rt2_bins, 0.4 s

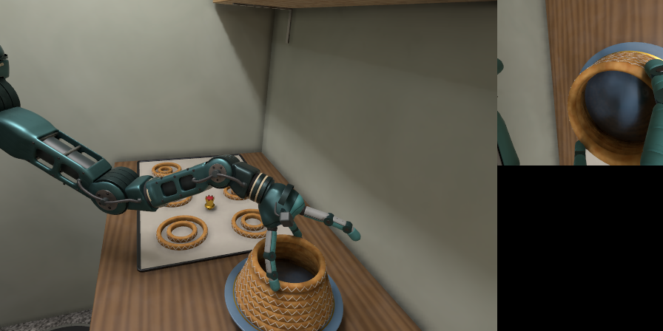R 447 -643 165, 22 -58 -79, -27 74 -62, 148, tips 0 -106 138, 84 49 146, -84 48 146. Base. Camera -3 -859 583, 68 60 -43, 68 -73 7

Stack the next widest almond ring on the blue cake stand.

0 128 128 126 128 128 128 0 128 128 128 135 132 125 121 131 125 128 128 128
